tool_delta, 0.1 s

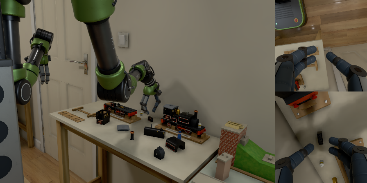R 83 390 1115, 0 100 -1, -84 0 -54, 30, tips 0 -23 146, 12 24 147, -12 23 147. L -490 260 1155, 0 100 0, -58 0 81, 20, tips 0 19 146, 12 -18 147, -12 -18 147. Base. Camera 452, 1 25 97, 100 -4 0

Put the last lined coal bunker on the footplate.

R504497508500499495496t500501500i500499500m500499500 L500500500500500500501t500500500i500500500m500500500 B500500500
